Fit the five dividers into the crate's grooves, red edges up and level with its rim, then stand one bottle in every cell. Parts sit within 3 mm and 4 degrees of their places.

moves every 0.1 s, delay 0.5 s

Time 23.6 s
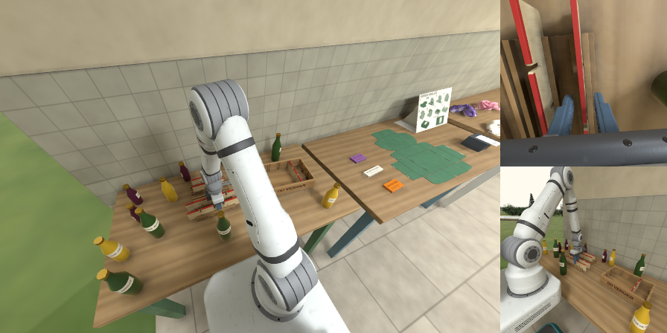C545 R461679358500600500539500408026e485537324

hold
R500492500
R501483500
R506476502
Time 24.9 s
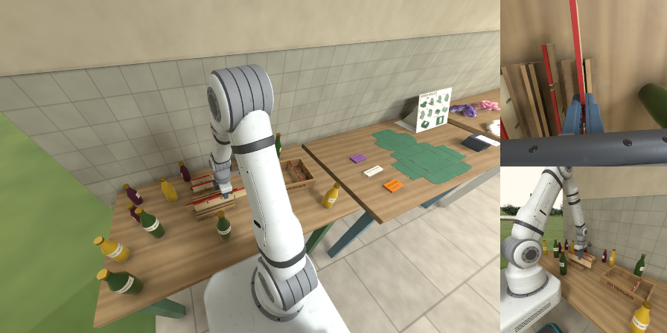C545 R473665363499600500539500408004e496530318

R550497524501503498500
R550499523500503498500
R550499523500503498500
R550499523501503498500
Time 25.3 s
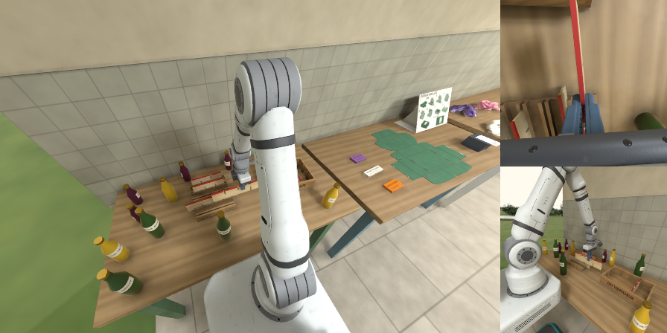C545 R493660372501600501537501407004e507527318

R550499524
R550500523501503499500
R549500523500503499500
R549501523500503499500
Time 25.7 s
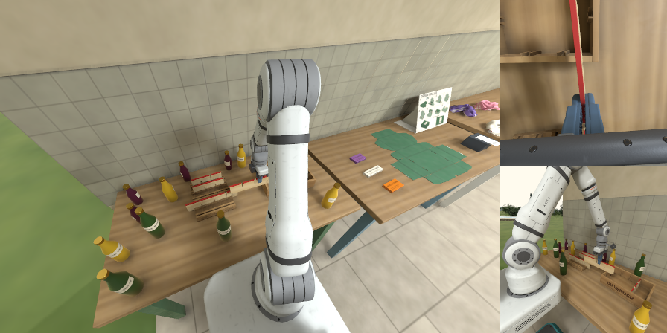C545 R514658382503600501533500406004e516528322

R548501522
R545502521
R534504516
R522505511
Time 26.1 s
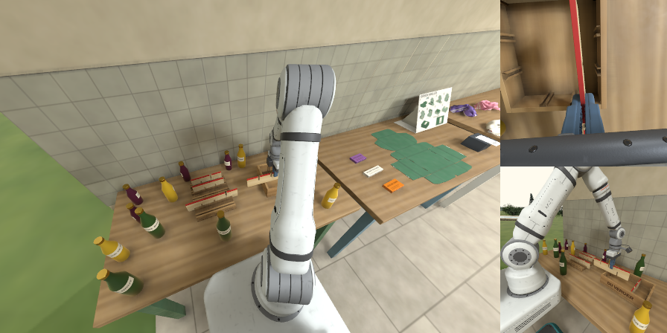C545 R535658392504600502529501404004e526531327

R511503505
hold
hold
hold
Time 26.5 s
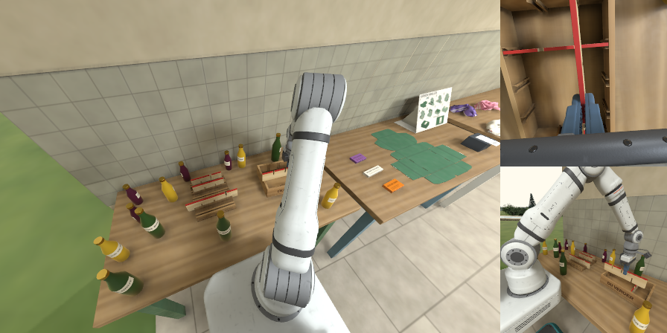C545 R552659400504600502527500404004e535536333

hold
R499508500
R499516500500501499500
R498517499
